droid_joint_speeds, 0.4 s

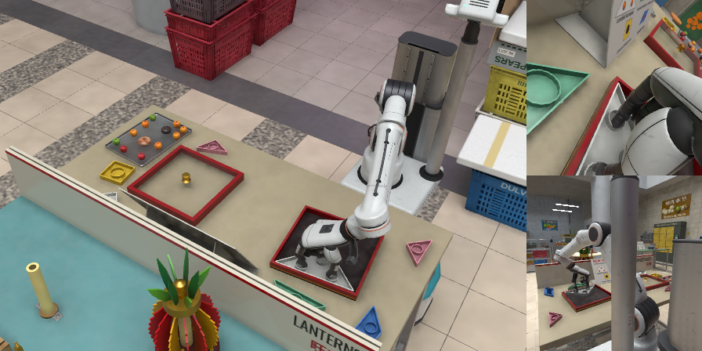R joints -18 28 86 -65 93 82, 652 52 32, -5 0 -100, 16 -99 0, 38, tips 22 24 177, 21 104 178, 9 64 89, -15 61 79, -31 59 72. Torso joints 342. Base. Camera 1664 502 1348, -63 -41 -66, -56 83 2

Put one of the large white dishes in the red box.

[0.00, 0.01, -0.01, 0.00, 0.00, -0.01, 0.70, 0.001, -0.044, 0.005, -0.005, 0.044, 0.005, 0.000, 0.000, 0.000, 0.000, 0.000, 0.000, 0.000, 0.000, 0.000, 0.000, 0.000, 0.000, 0.000]
